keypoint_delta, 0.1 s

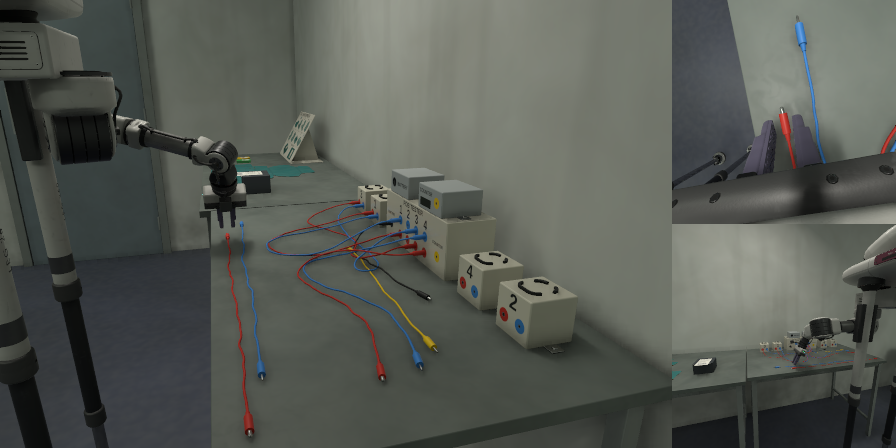R -314 369 1246, -11 90 42, 97 0 25, 20. Base. Camera 1239, 0 29 96, 100 1 0

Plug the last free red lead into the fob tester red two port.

R499510500 B500500500
